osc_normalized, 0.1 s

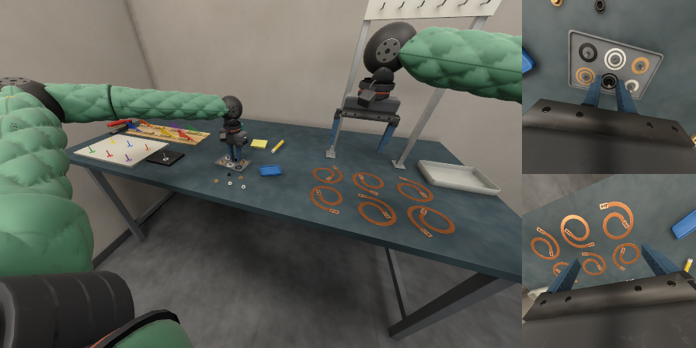R 641 -26 199, 0 0 -100, 0 100 0, 110. L 694 403 21, -1 0 -100, 7 100 0, 26. Camera 141 38 418, 73 32 -60, 40 -92 0

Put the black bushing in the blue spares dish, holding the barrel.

[0.000, 0.000, 0.000, 0.000, 0.000, 0.000, -1.00, 0.000, 0.000, 0.000, 0.000, 0.000, 0.000, 0.63]
